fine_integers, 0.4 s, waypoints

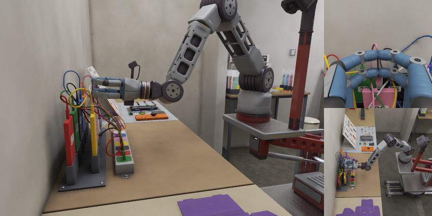R 1057 248 228, 99 0 11, -1 -100 1, 0, tips 18 -6 132, 18 6 132, -18 8 131, -18 -7 131. Base. Camera 1008 977 310, -23 -95 -21, -97 23 0
105723,24751,22817,20926,69,23270,0,1835,-644,13181,1842,611,13211,-1842,774,13063,-1842,-694,13059,0,0,0

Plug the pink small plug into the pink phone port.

105583,24601,22280,20930,78,23267,0,1835,452,12384,1842,-1089,12015,-1842,-728,12066,-1842,802,12063,-1,0,0
